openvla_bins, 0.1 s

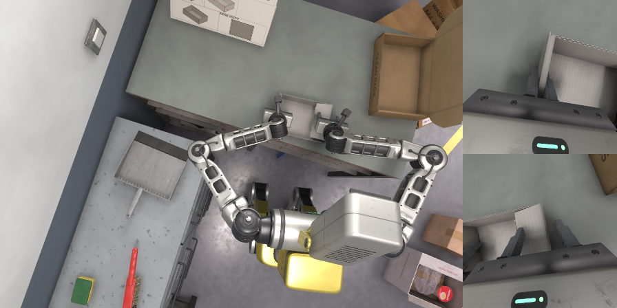R 383 -145 1194, 15 -51 85, 98 22 -4, 63. L 187 -184 1251, 11 -45 89, 98 21 -1, 9. Base. Camera 1256, 1 -7 -100

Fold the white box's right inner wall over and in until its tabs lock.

127 128 133 127 134 127 140 128 128 128 128 128 128 0 128 128 128
